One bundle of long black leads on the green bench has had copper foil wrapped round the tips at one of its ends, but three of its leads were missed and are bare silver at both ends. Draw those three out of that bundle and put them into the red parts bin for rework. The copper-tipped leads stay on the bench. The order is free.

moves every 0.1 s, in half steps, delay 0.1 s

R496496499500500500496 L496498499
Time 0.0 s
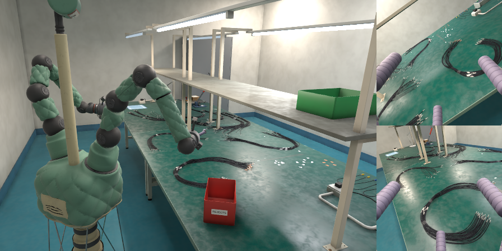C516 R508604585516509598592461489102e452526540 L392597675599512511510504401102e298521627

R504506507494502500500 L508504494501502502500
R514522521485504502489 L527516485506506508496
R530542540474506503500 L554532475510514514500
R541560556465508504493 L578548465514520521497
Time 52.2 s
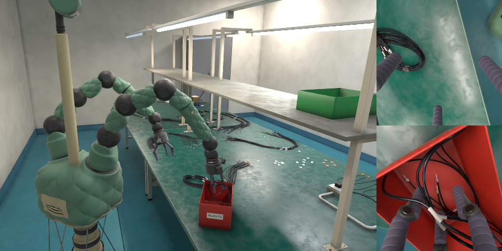C516 R538667561518598496598482492044e472542552 L468655626530594481414518452102e384541631

R492394500500500500509
R492388500
R489382501499500502509
R485380502
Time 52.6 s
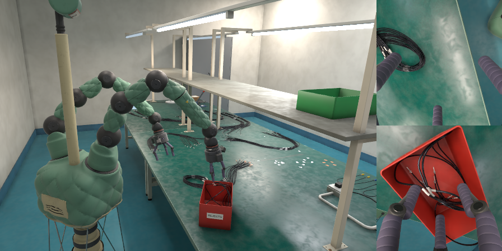C516 R537650561518598496598482493059e463532552 L469655626530594481414518452102e384541631

R481380501
R469386499
R461394499
R456412499
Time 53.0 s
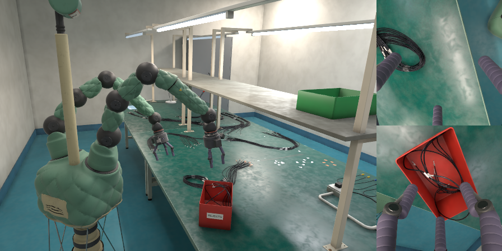C516 R534632561517598496598482493063e453524551 L469655626530594481414518452102e384541631

R463430499
R473456498
hold
hold
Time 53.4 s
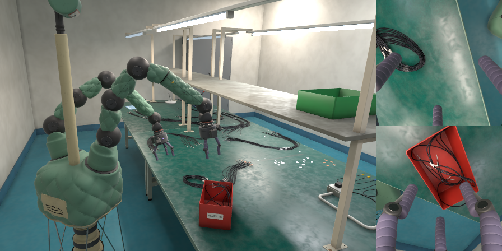C516 R529622561517598496598482493063e444518549 L468655626530594481414518452102e384541631

hold
hold
R505512489503510497497
R515530479504522495493
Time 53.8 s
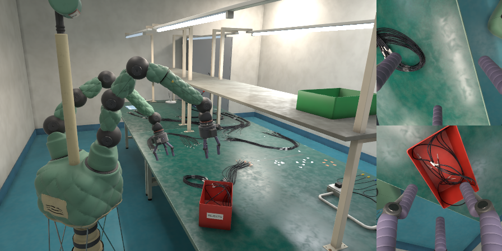C516 R529622561517598496598483492063e443518549 L469655626530594481414518452102e384541631

R524550468505532491500
R531560459505538489492
R532566455505542489500
R534568452503544489496
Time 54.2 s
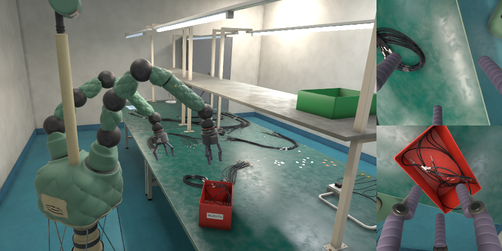C516 R533630556520598496595479475053e447521549 L469655626530594481414518452102e384541631

R533572454503544489500e558532495
R534572456503542489500
R529568465503532490500
R525562472502524492500
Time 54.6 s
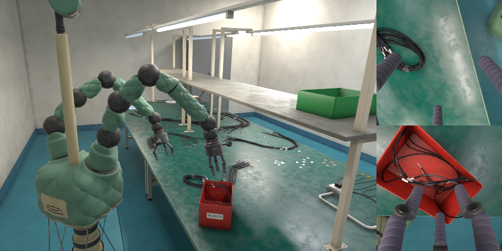C516 R539642549524597492585475453048e455526549 L469655626530594481414518452102e384541631

R519558479502516494500
R515556484501510496497
R514556488501506498497
R515556492
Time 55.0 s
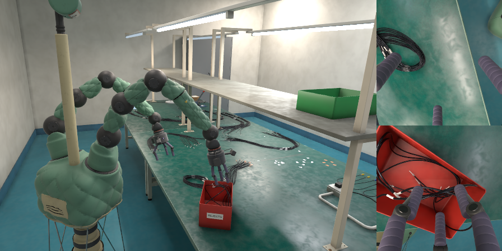C516 R543652546526596491580474446048e462531548 L468655626530594481414518452102e384541631

R514552494
R510546495501500498478
R504532495
R495518494501500498462
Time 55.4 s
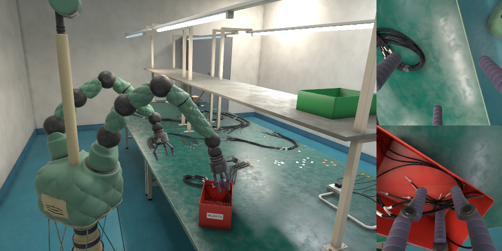C516 R545660545526596491579473445030e468537548 L469655626530594481414518452102e384541631

R492506493500500500500
R487502494
R482514505501500504500
R474532515503500509500
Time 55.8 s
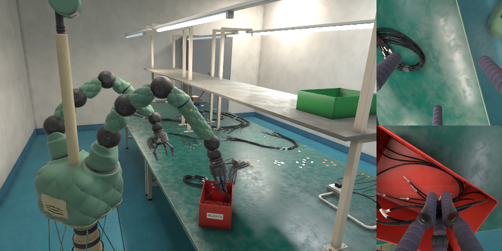C516 R544662544526596491579473445008e469538547 L468655626530594481414518452102e384541631

R470552524505500512500
R472566525506500514500
R475576520505500516500
R482580511506500514500
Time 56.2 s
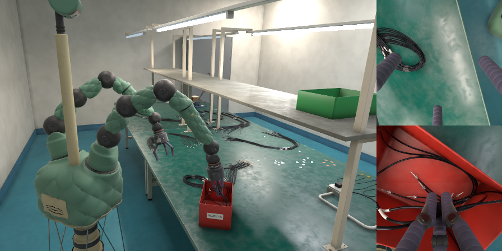C516 R540671548519598493581480444008e472542548 L469655626530594481414518452102e384541631

R489574501504500514500
R494566492503498511500
R501552484
R503542478503500505500
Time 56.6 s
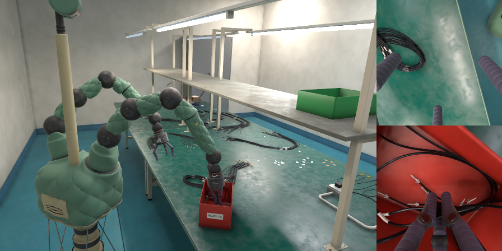C516 R539683548512599496582488444008e479551548 L469655626530594481414518452102e384541631

R502526480
hold
hold
hold
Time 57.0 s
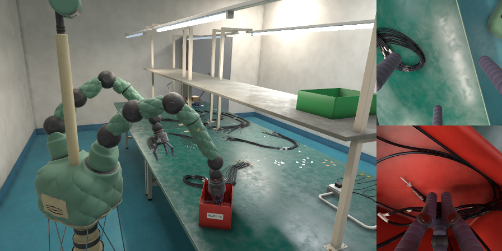C516 R540688545510599497582490444008e482556546 L469655626530594481414518452102e384541631

R498496499
hold
hold
hold
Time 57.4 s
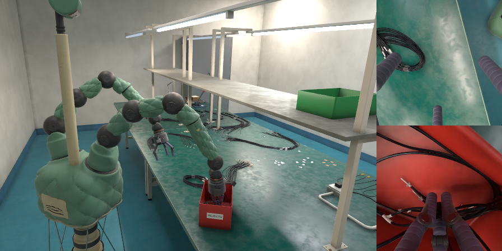C516 R540688545510599497582490444008e482556546 L469655626530594481414518452102e384541631

hold
hold
hold
hold
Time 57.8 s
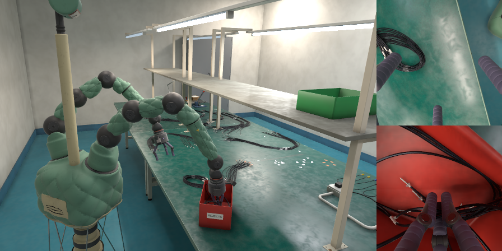C516 R540688545510599497582490444008e482556546 L469655626530594481414518452102e384541631

R498496499500500500540
hold
hold
hold
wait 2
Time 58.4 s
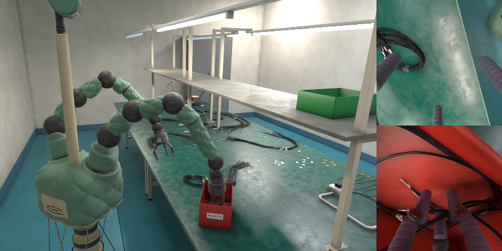C516 R540688545510599497582490444034e482556546 L469655626530594481414518452102e384541631

hold
hold
R496486499
R494466500
R494446500
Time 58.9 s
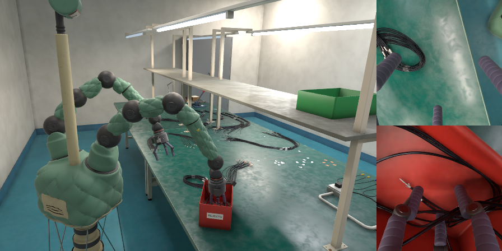C516 R540688545510599497582490444048e482556546 L469655626530594481414518452102e384541631

R493430502
R491424501
R491422501
R493418502500500500503
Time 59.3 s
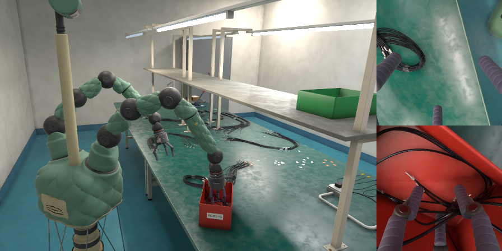C516 R539679546510599496582490444048e478549546 L468655626530594481414518452102e384541631

R494410505
R495402509500498500507
R498394514499496498500
R498388520497492495514
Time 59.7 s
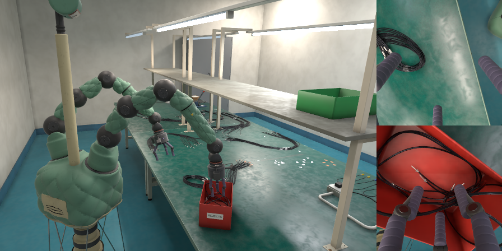C516 R538666546511599496582489444048e472541547 L469655626530594481414518452102e384541631

R500384527495484490500
R504380535492478485509
R506378542491470483500
R508378542489466480509
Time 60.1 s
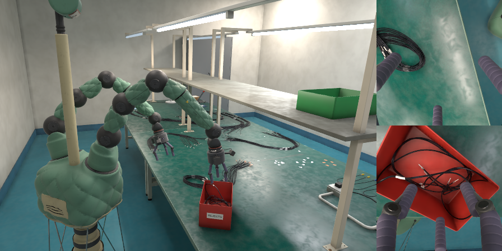C516 R539648551515599495585484451070e462531549 L469655626530594481414518452102e384541631

R508382542488464478500
R507394538489468480504
R505412533491472483500
R504438522493482488500
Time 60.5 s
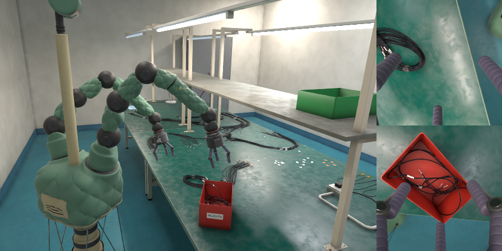C516 R540630557528596493590471469082e451522550 L468655626530594481414518452102e384541631

R500464513
hold
R498492501501498498500
R498494499
